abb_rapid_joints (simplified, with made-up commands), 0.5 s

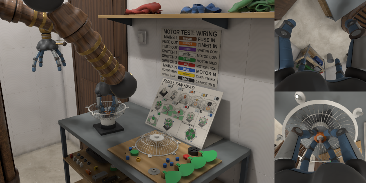R joints 11 39 -71 84 37 -98 145, 611 86 111, 0 0 -100, 8 -100 0, 41, tips 0 -30 178, 30 0 178, 0 30 178, -30 0 178. L joints -18 70 87 107 -72 -99 3, 562 562 324, 0 0 -100, 0 -100 0, 195, tips 0 110 179, 110 0 179, 0 -110 179, -110 0 179. Torso joints 533. Base. Camera -330 -930 634, 73 62 -28, 64 -77 -1
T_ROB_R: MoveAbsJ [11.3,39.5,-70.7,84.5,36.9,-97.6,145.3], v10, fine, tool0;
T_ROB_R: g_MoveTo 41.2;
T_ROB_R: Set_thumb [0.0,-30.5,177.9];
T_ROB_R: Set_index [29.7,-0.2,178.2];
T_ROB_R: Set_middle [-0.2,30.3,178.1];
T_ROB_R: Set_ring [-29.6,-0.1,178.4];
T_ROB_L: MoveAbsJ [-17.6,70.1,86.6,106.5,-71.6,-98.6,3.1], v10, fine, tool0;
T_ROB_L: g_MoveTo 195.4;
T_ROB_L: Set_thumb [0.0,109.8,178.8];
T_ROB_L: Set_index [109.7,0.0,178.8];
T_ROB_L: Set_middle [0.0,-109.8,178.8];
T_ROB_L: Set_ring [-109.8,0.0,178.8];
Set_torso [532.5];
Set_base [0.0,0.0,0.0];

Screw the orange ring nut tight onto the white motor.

T_ROB_R: MoveAbsJ [12.1,40.5,-72.5,84.6,38.3,-96.8,136.0], v20, fine, tool0;
T_ROB_R: g_MoveTo 43.7;
T_ROB_R: Set_thumb [0.0,-31.5,177.9];
T_ROB_R: Set_index [31.7,-0.3,178.2];
T_ROB_R: Set_middle [-0.5,32.1,178.2];
T_ROB_R: Set_ring [-30.6,-0.2,178.4];
